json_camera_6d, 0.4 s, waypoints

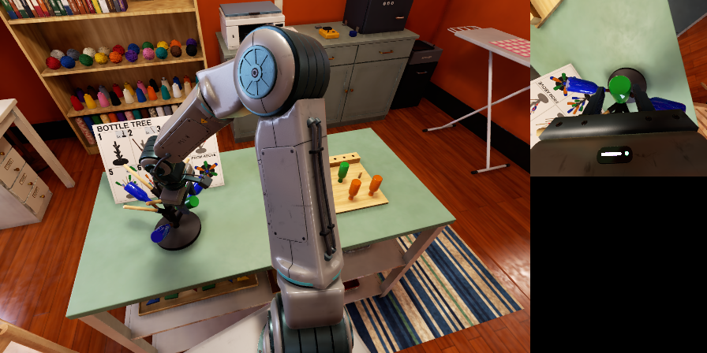R -221 72 752, 2 52 85, -15 84 -52, 52. Base. Head -28 46. Camera 789, 0 -70 -71
{"arm": {"position": [-0.221, 0.072, 0.752], "rotation": [0.988, 0.116, -0.099, -0.151, 0.843, -0.515], "gripper": 0.052}, "base": [0.000, 0.000, 0.000], "head": [-0.493, 0.802]}

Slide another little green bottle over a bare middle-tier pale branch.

{"arm": {"position": [-0.209, 0.053, 0.717], "rotation": [0.988, 0.106, -0.109, -0.148, 0.840, -0.521], "gripper": 0.052}, "base": [0.000, 0.000, 0.000], "head": [-0.492, 0.802]}
